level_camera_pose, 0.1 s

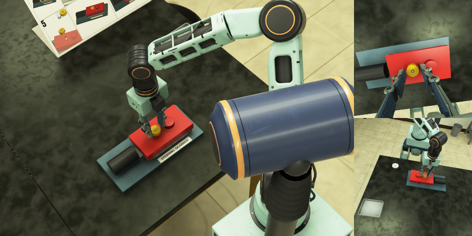R -167 1197 790, 0 100 0, 71 0 70, 39. Base. Camera 1295, -7 83 56, 100 9 0
R458799447500600500571500570039 B500500500

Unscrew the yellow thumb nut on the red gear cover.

R458799448500600500595500531039
